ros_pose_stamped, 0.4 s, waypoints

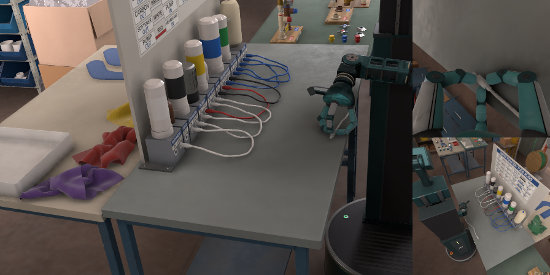R 259 -201 7, 57 -10 -82, -81 14 -57, 21, tips 0 -19 137, 16 9 136, -16 9 136. Base. Camera 1669 2 850, -79 -35 -50, -34 93 -12
pose: {position: {x: 0.2592, y: -0.2015, z: 0.0073}, orientation: {x: -0.615, y: 0.729, z: -0.231, w: 0.193}}
gripper: {position: 0.0206}
thumb: {thumb_x: 0.0000, thumb_y: -0.0187, thumb_z: 0.1366}
index: {index_x: 0.0162, index_y: 0.0094, index_z: 0.1360}
middle: {middle_x: -0.0160, middle_y: 0.0092, middle_z: 0.1358}
base: {forward: 0.0000, left: 0.0000, turn_left: 0.000}

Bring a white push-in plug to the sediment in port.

pose: {position: {x: 0.2596, y: -0.2012, z: 0.0024}, orientation: {x: -0.615, y: 0.728, z: -0.231, w: 0.194}}
gripper: {position: 0.0110}
thumb: {thumb_x: 0.0000, thumb_y: -0.0137, thumb_z: 0.1365}
index: {index_x: 0.0123, index_y: 0.0074, index_z: 0.1370}
middle: {middle_x: -0.0130, middle_y: 0.0072, middle_z: 0.1368}
base: {forward: -0.0001, left: 0.0000, turn_left: -0.001}
